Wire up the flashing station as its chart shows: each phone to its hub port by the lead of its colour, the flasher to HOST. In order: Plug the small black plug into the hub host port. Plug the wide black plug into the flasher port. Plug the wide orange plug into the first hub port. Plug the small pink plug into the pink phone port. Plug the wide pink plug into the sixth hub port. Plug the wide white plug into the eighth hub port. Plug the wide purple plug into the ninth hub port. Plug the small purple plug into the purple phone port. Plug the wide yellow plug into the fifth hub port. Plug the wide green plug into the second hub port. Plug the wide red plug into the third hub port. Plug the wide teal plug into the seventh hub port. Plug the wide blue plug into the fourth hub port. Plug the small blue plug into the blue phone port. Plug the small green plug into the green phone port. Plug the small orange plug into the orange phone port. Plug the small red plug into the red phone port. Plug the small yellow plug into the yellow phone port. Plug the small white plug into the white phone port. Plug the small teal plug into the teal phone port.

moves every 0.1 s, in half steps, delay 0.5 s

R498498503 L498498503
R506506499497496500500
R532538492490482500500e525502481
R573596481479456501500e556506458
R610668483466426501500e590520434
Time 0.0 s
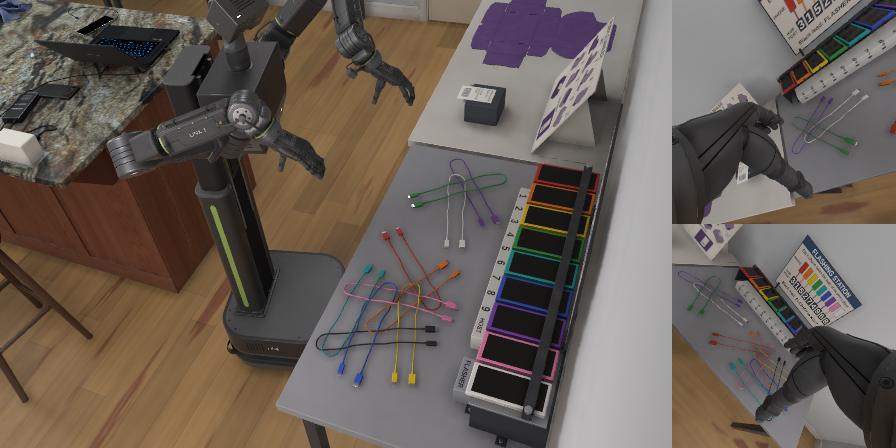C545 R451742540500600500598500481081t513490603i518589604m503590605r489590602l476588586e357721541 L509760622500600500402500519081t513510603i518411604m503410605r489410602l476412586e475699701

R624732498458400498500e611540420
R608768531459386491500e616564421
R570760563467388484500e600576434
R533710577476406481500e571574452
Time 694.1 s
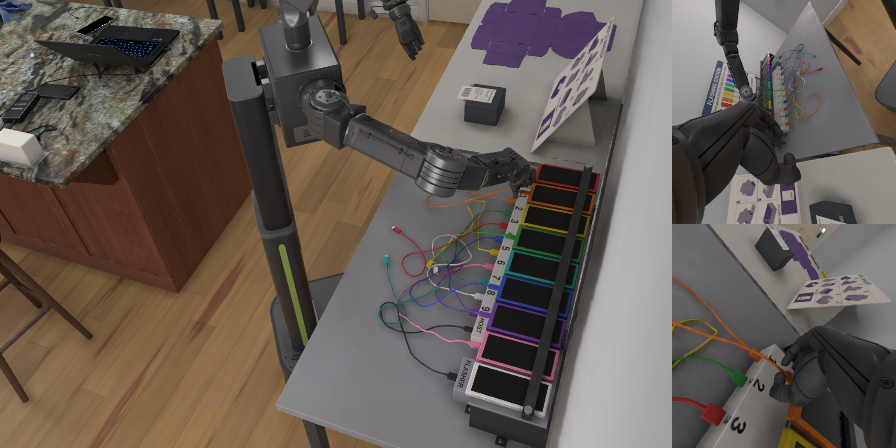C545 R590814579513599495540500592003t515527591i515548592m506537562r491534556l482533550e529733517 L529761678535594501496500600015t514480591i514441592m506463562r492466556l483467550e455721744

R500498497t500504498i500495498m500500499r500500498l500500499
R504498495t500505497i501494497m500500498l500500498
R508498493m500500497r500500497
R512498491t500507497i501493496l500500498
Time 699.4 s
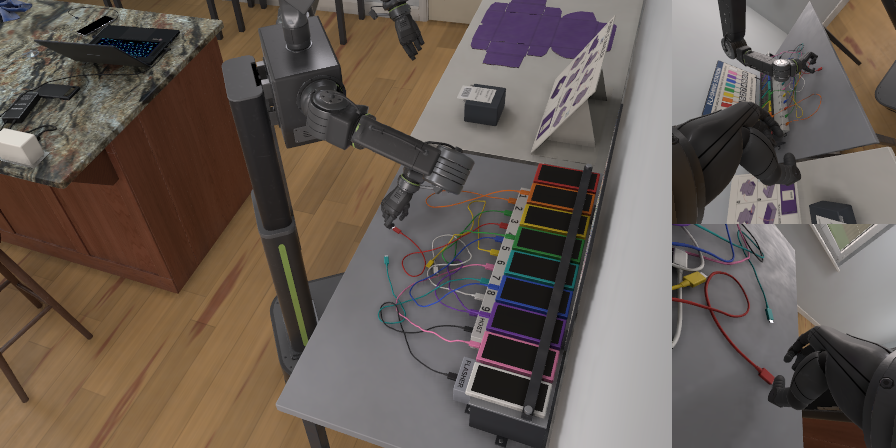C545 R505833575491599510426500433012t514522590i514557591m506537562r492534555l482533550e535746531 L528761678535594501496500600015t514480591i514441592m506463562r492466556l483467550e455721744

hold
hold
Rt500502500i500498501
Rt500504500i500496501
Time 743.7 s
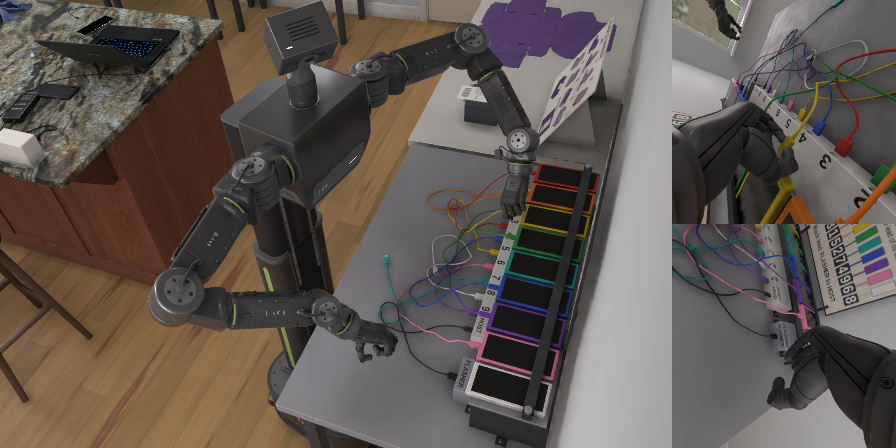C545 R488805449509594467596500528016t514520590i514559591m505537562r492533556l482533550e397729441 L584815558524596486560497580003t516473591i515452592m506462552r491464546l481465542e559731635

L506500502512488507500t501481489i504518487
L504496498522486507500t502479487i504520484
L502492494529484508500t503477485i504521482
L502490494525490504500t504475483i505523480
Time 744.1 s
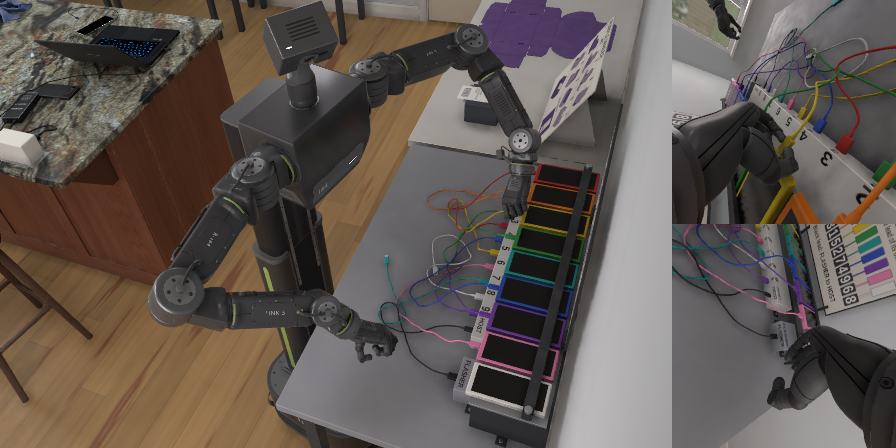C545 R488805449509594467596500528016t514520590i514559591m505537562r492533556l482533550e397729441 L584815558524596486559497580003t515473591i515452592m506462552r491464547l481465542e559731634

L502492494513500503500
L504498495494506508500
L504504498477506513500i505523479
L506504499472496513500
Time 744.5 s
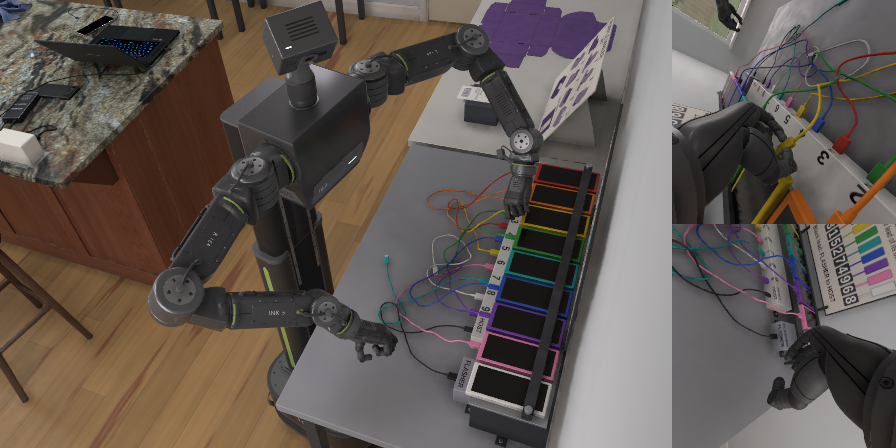C545 R488805449509594467596500528016t514520590i514559591m505537562r492533556l482533550e397729441 L585815558520598496554492584003t514472590i516452592m506462552r492464547l482465543e561730632

L506502499477488510500
L506496499496492502500t502476484i506525479e502496497
L507492498513498493500
L505494497512500494500
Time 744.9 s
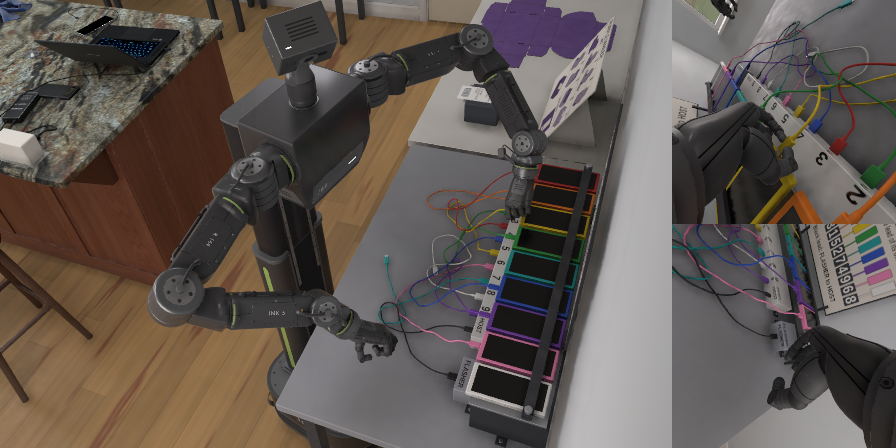C545 R488805449509594467596500528016t514520590i514559591m505537562r492533556l482533550e397729441 L584814558517599501554490583002t516472591i516452592m506462552r492464547l482465543e562730630

L507498498502498497500
L506500499496498502500t500478485i506525477
hold
hold
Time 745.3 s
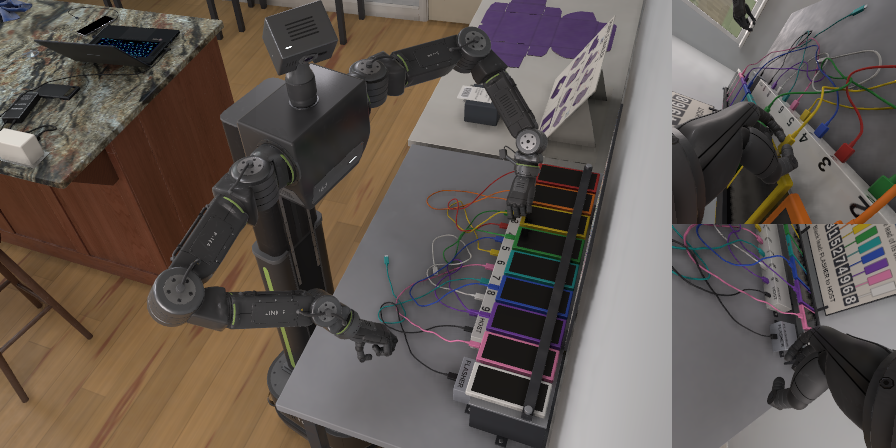C545 R488805449509594467596500528016t514520590i514559591m505537562r492533556l482533550e397729441 L585815557512599493552500586000t517470589i516452592m506462552r492464547l482465543e561731631

hold
L506498499
hold
L506498499494500501500
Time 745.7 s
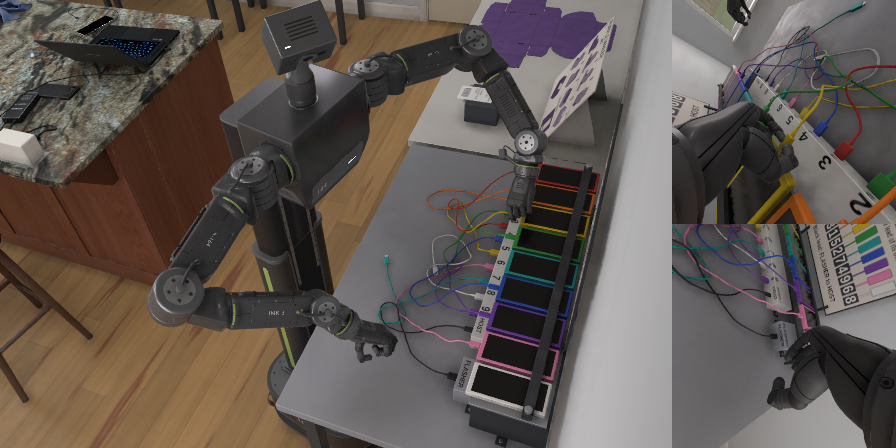C545 R487805449509594467596500528016t514520590i514559591m505537562r492533556l482533550e397729441 L585815557514599495551497586000t517469589i515451592m506462552r492464547l482465543e561730631

L504500501486500504500
L503500502478500508500t500478486i507526476
L503500502472500513500
L503498502469500514500
L503498502469498514500
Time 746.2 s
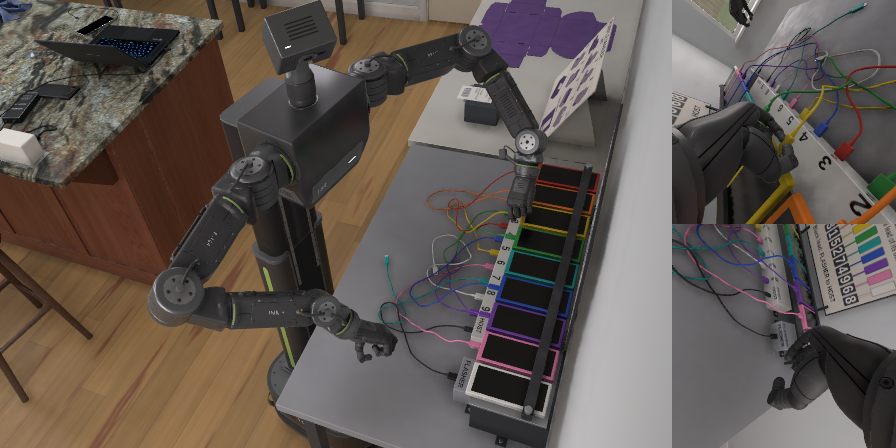C545 R487805449509594467596500528016t514520590i514559591m505537562r492533556l482533550e397729441 L585815557513599495551498586000t517469589i516451592m506462552r492464547l482465543e561730631

L506498502471498511500
L506498502478498508500
L507498501486500504500
L508498499494500501500e496514502
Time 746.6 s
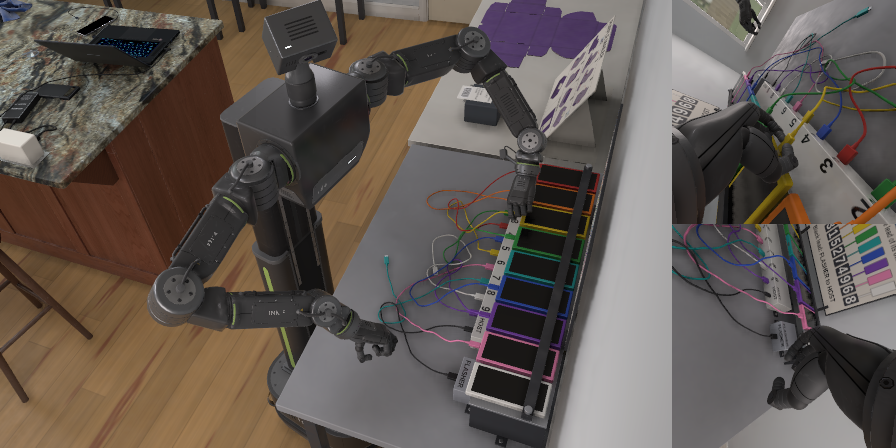C545 R488805449509594467596500528016t514520590i514559591m505537562r492533556l482533550e397729441 L585815557508598483551510585000t517469589i515451592m506462552r492464547l482465543e560733633

L508498499501500498500t500478487i507526475
L508500499507498498500
L508500499508498496500
hold
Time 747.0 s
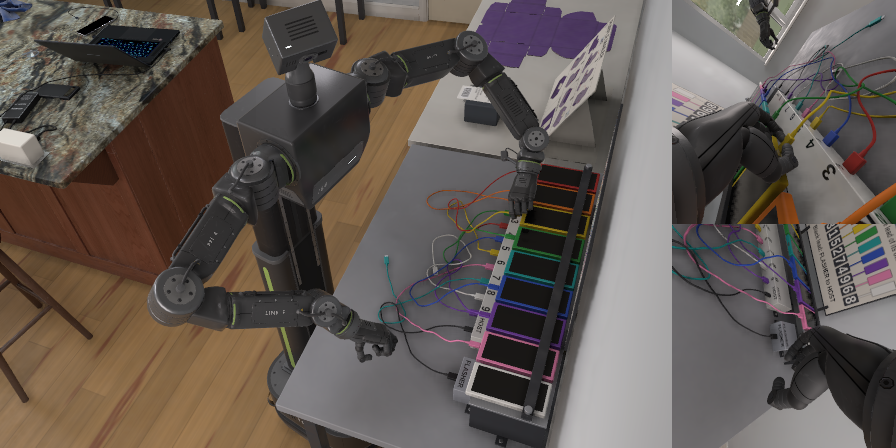C545 R488805449509594467596500528016t514520590i514559591m505537562r492533556l482533550e397729441 L585814557502595469550526583000t517469589i515451592m506462552r492464547l482465543e559736634

hold
hold
L508498499500500500500
Lt499479487i507526474
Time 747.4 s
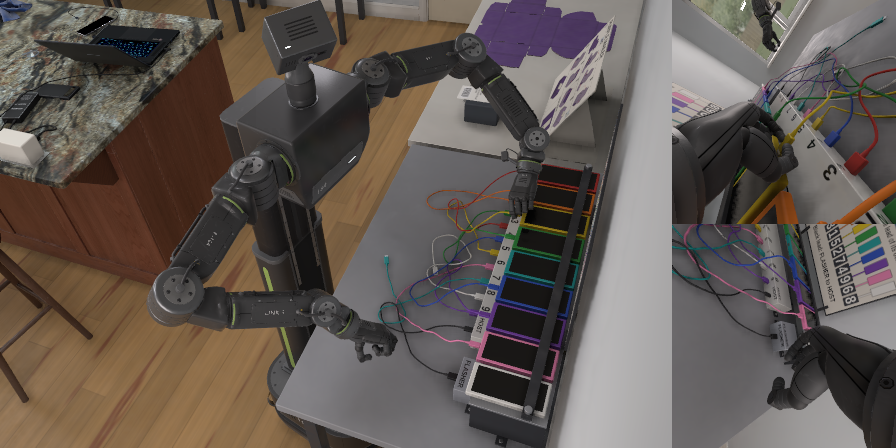C545 R487805449510594467596500528016t514520590i514559591m505537562r492533556l482533550e397729441 L585814557502595470550525583000t517469590i515451592m506462552r492464547l482465543e558737634

hold
hold
L508498499501502498500
L508498499504504498500
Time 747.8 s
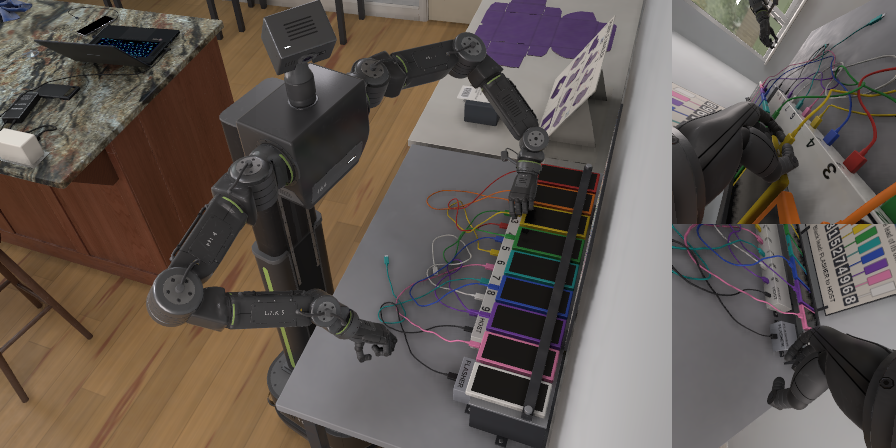C545 R487805449510594467596500528016t514520590i514559591m505537562r492533556l482533550e397729441 L585815557503596472550523584000t517469590i515451592m506462552r492464547l482465543e558737634

L508496499507504498500
L508494499508502496500
hold
L508496499501498498500
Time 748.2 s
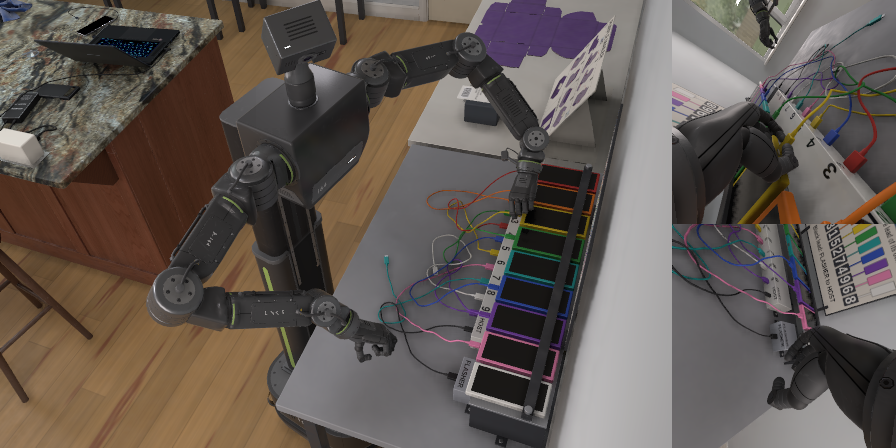C545 R487805449510594467596500528016t514520590i514559591m505537562r492533556l482533550e397729441 L585814557503596472550523583000t517469590i515451592m506462552r492464547l482465543e559737634

L508502499488500506500
L508506499476500511500t498479487i507526473
L508506499476500511500
L508504499485498506500e494522501
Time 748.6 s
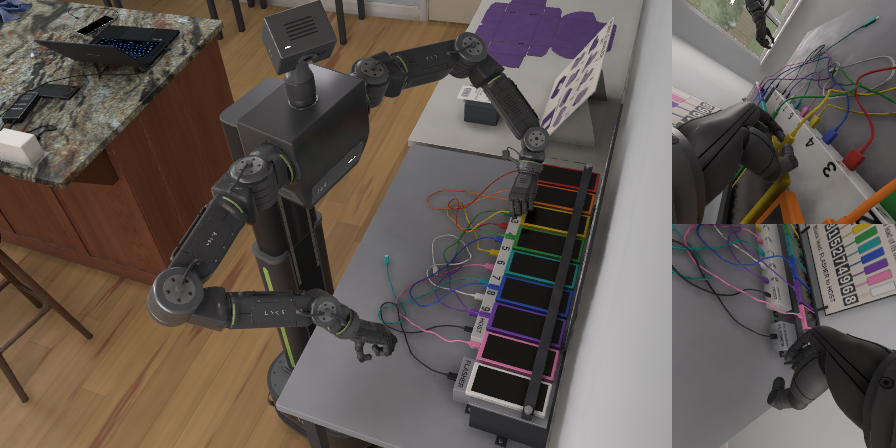C545 R487805449510594467596500528016t514520590i514559591m505537562r492533556l482533550e397729441 L585814557504597475552519583000t517469590i515451592m506462552r492464547l482465543e559736634

L508498499498498499500t498479489
L507494498507498495500
L508494496508500496500
hold
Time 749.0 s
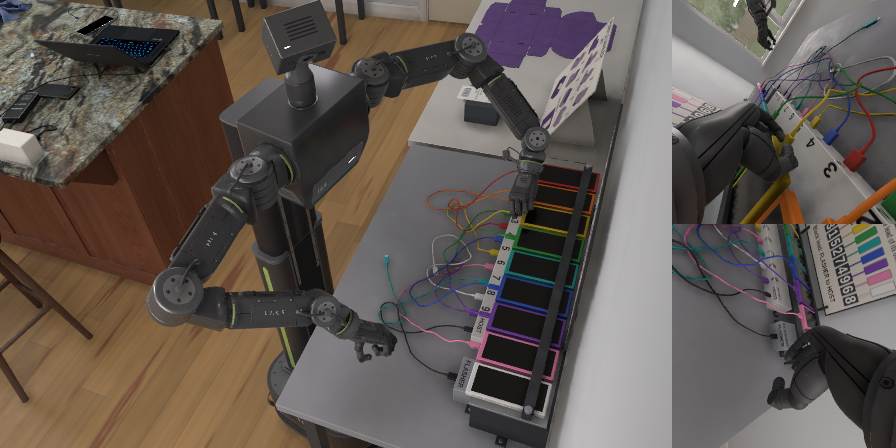C545 R487805449510594467596500528016t514520590i514559591m505537562r492533556l482533550e397729441 L585814557501595468551527581000t517469589i515451592m506462552r492464547l482465543e559739633

hold
hold
hold
L506498499t498489495i503517488
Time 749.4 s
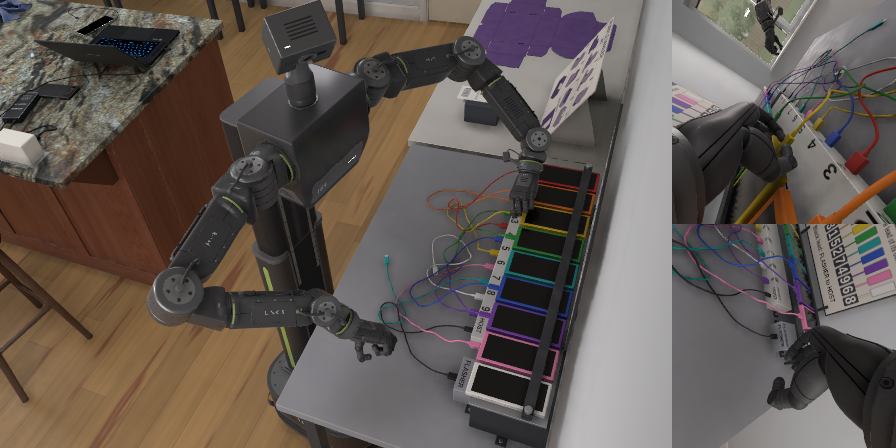C545 R487805449510594467596500528016t514520590i514559591m505537562r492533556l482533550e397729441 L585814557501594467551528581000t516469590i515451592m506462552r492464547l482465543e558739634

L503498500t500499500i500501500
L502500501t500501500i500499500
L498502503503498500500t500501500i500498500
L488502506514492496500t499502500i500499499
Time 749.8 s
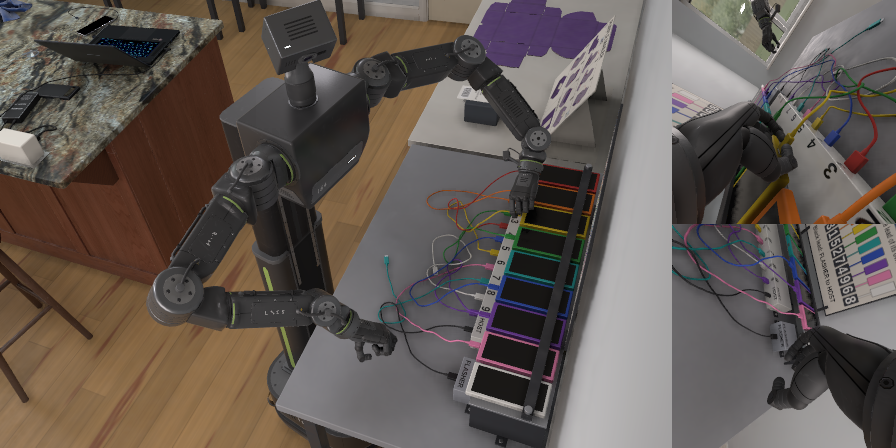C545 R487805449510594467596500528016t514520590i514559591m505537562r492533556l482533550e397729441 L585814557501595469551527582000t516469590i515451592m506462552r492464547l482465543e558739634

L475502509529486489500t499503501i499498499
L467500510538480484500t499507501i499494499m500501504r500502502l500502502
L465500508538478484500t499507501i499494499m500501505r500501503l500501502
L476498504527482488500t499504500i500496500m500500505r500502505l500502505
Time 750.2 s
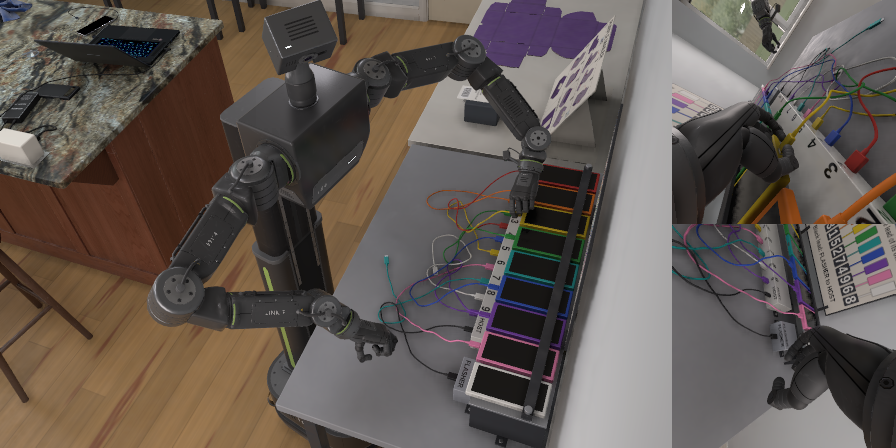C545 R488805449509594467596500528016t514520590i514559591m505537562r492533556l482533550e397729441 L585814557501595469551526582003t517471590i516449593m506462552r492464547l482465543e558739634

Li500499500m499500505r500500504l500500503
L496498502i500501500m499500505r500500502
Lr500500502l501500501
Lm500500502l501500501
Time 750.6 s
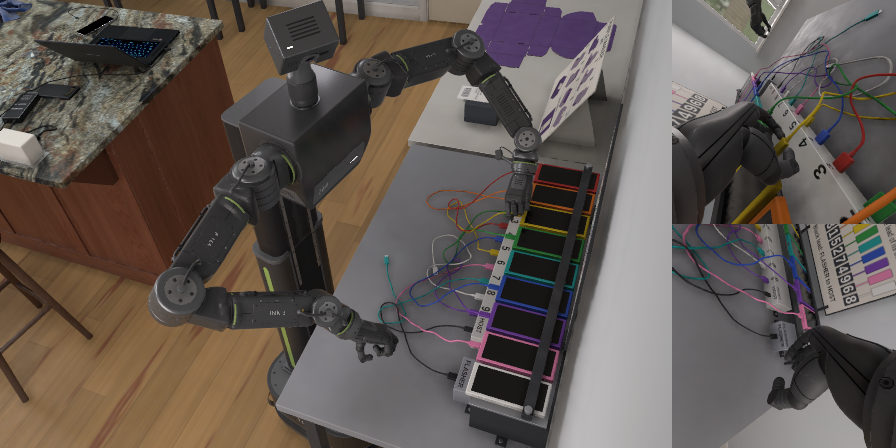C545 R488805449509594467596500528016t514520590i514559591m505537562r492533556l482533550e397729441 L582815559510599487544507590011t515477591i515444591m506463555r492465549l481466544e557735638

hold
L497498500t500495500i500505501r500501502l500501502
L497496498
L495496496i501505500
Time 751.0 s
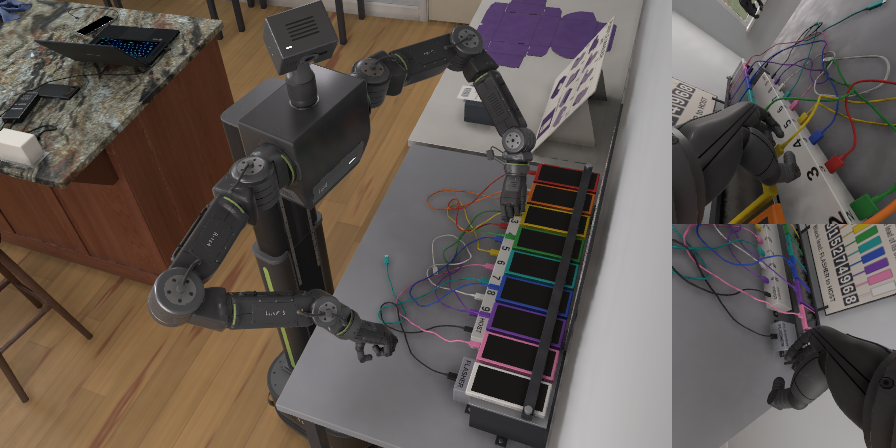C545 R488805449509594467596500528016t514520590i514559591m505537562r492533556l482533550e397729441 L580815559513599494540500592012t515478591i515443591m505464561r492465553l482466547e556734638

Li501506500
Lt500499500i501506500
Lt500498500i501505500
Li501506499
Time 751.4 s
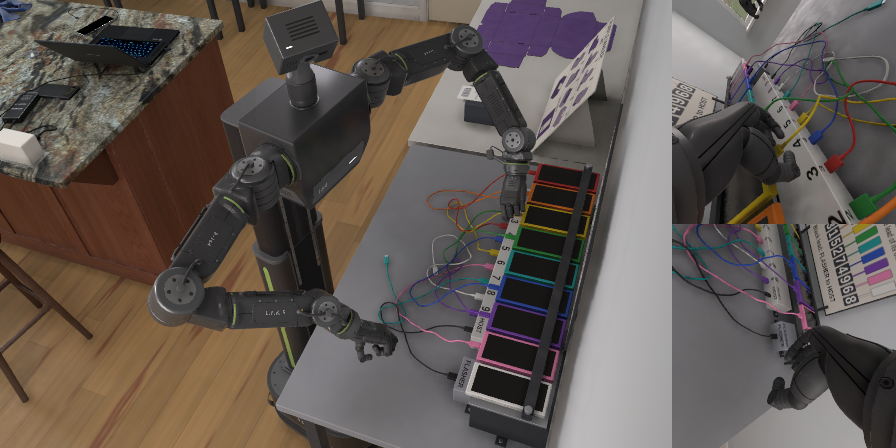C545 R488805449509594467596500528016t514520590i514559591m505537562r492533556l482533550e397729441 L580815559513599494540500592008t515475591i515446592m505464562r492466555l482467550e556734638

Lt500497500
Lt500496499i500504499
Lt500495500
L502498501t500497498i500503498
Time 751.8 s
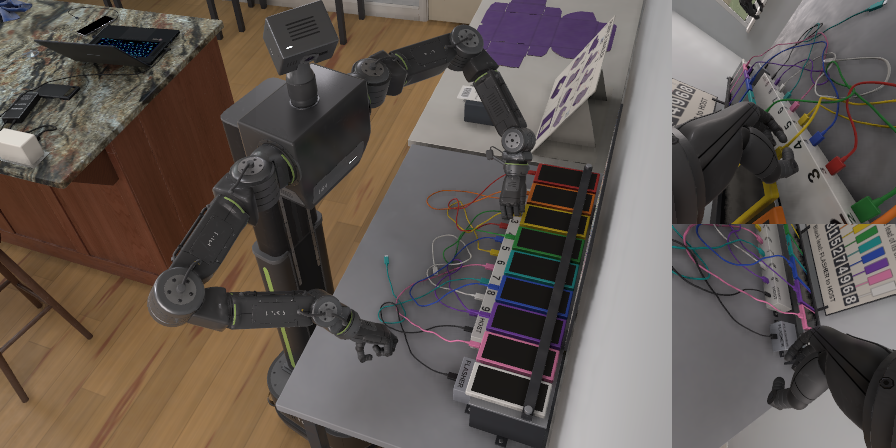C545 R488805449509594467596500528016t514520590i514559591m505537562r492533556l482533550e397729441 L580815559513599494540500592002t515473591i516453592m505464562r492467555l482468550e556733638

L503496502t500496497i501505497m500500499r500500499l501499499
L506496502t500495497i501506497m500500498r500500498l501499498
L508496499t500494497i501507496
L511496496t500493497m500500498r500500498l500500498
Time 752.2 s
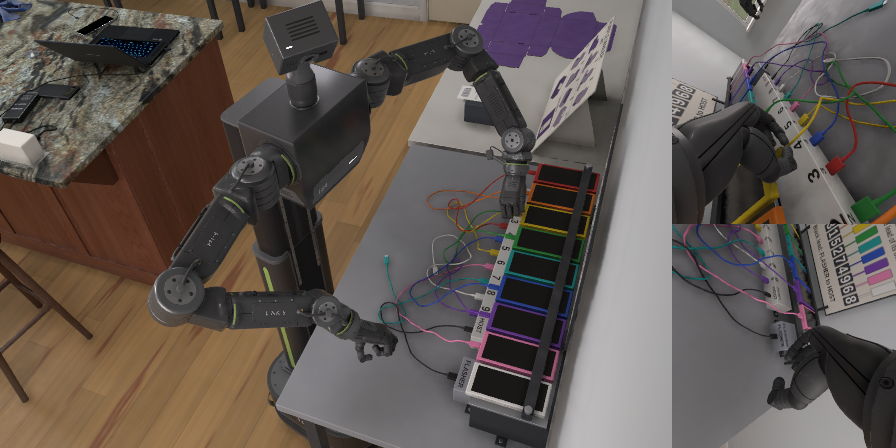C545 R488805449509594467596500528016t514520590i514559591m505537562r492533556l482533550e397729441 L580815559513599494540500592000t515470591i516456592m505464562r492467555l482468550e556733638

L512496494i501507495m500500498r500499498
L515496494t500492496i502508495m500500498l500500498
L515500494
L513502493t499491495i499509495m500500498r500499498
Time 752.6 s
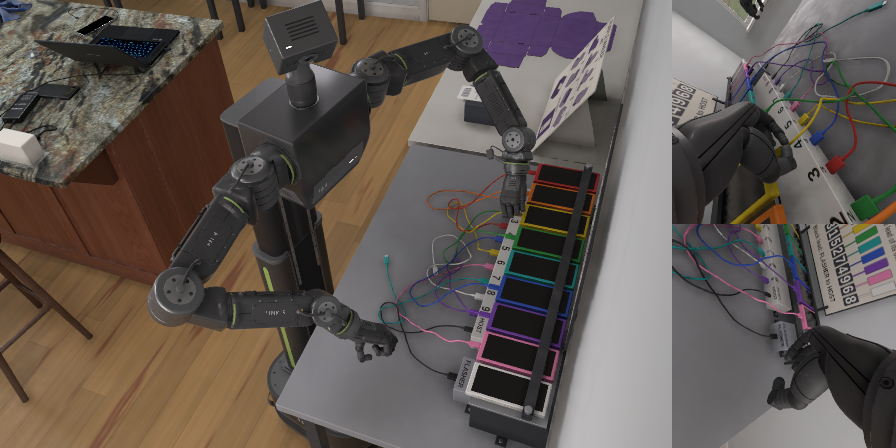C545 R488805449509594467596500528016t514520590i514559591m505537562r492533556l482533550e397729441 L580814559513599494540500592000t515470590i516457592m505464560r492467554l482467548e557733638

L514500496t499490494i502510493
hold
L511498499t499488494i502511492m500499499r500500499l500499499
hold
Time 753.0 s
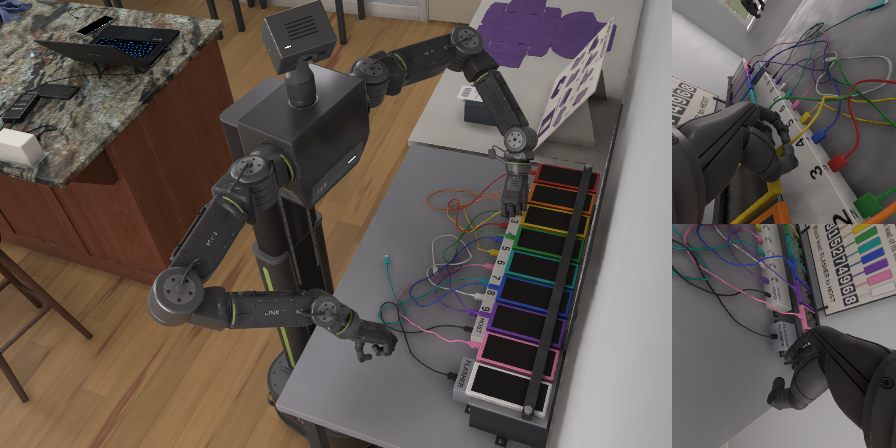C545 R487805449510594467596500528016t514520590i514559591m505537562r492533556l482533550e397729441 L581814559513599494540500592000t517469591i516456592m505463558r492466552l482467546e557734637

Lt500487493i503513491m500500499r500500499
hold
Lt499487492i502514490m500500499r500499499l500500499
Li503514490
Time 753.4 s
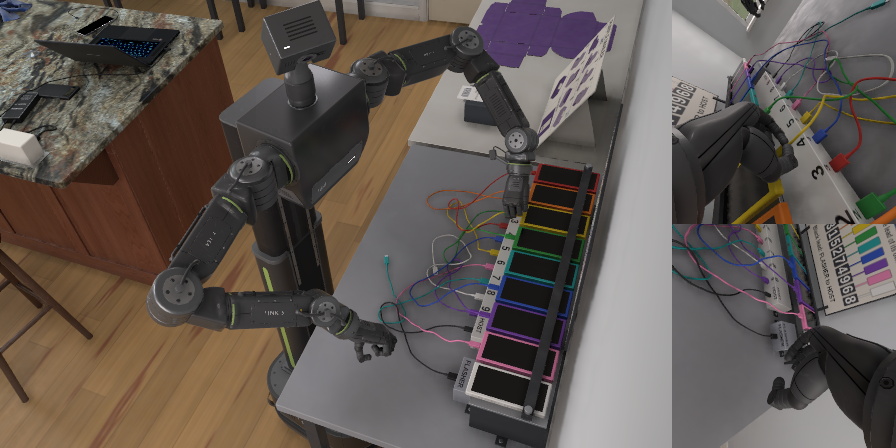C545 R487805449510594467596500528016t514520590i514559591m505537562r492533556l482533550e397729441 L582814558513599494540500592000t517469590i516457592m505463556r492465550l482466546e557734637

L504498501t499492495i502508494m500500501r500500501l500500501
L499500502t498501499i500496498m500501504r500502503l500501503
L498500503t498508500i499488499m500501506r500503504
L495498503t497510501i498486500m500500504r500502503l501502503
L485484506t497511502i498488501m500499503r500501502l501501503
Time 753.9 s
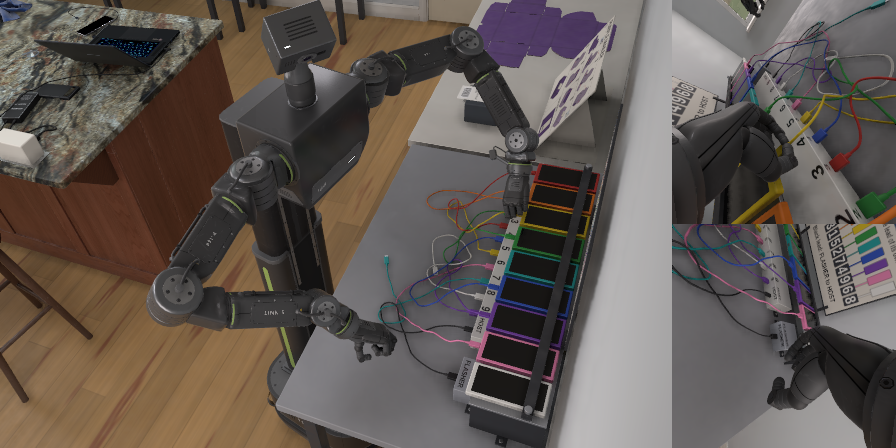C545 R487805449510594467596500528016t514520590i514559591m505537562r492533556l482533550e397729441 L582815558513599494540500592000t517469590i516457592m505463555r492464549l482466544e557734636

L469468511500504500500t498506501i499496501m500500502r500500502
L437458512500516500500t500501500
L407458508500534500500i500501500m500500501
L376470499500556500500r500499501
